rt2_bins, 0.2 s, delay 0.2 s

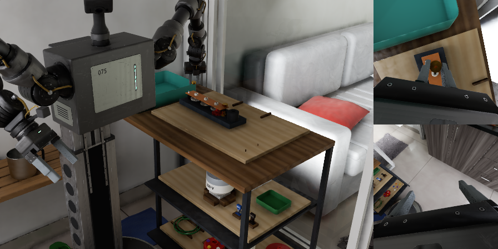R 407 -393 367, 62 34 -71, 60 -78 15, 110. L -194 742 148, -27 21 -94, 60 80 0, 27. Base. Camera 1281 -852 943, -62 65 -44, 72 69 0

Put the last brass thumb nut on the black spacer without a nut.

0 128 128 128 128 128 128 0 127 127 121 128 128 128 255 128 128 128
